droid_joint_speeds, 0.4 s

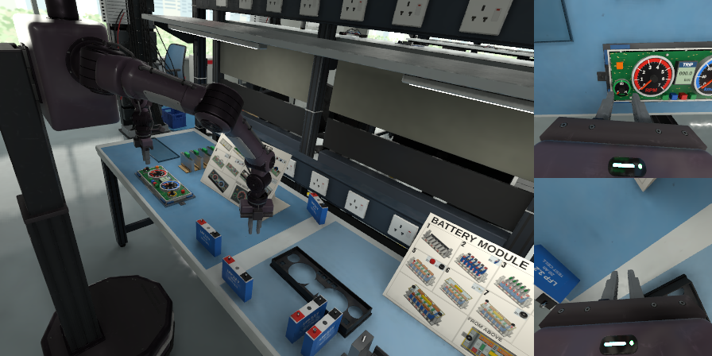R joints 78 59 -124 80 -44 1 -125, 436 -409 75, 1 2 -100, 85 -53 0, 17. L joints 72 63 -118 108 -48 -21 -57, 335 290 85, 0 0 -100, -11 -99 0, 32. Torso joints 856. Base. Camera -147 -1049 764, 61 63 -48, 75 -66 9

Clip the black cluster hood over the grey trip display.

[0.09, -0.10, -0.26, -0.43, 0.11, 0.36, -1.18, 0.85, 0.00, 0.00, 0.00, 0.00, 0.00, 0.00, 0.00, 0.71, 0.000, 0.000, 0.000, 0.000]
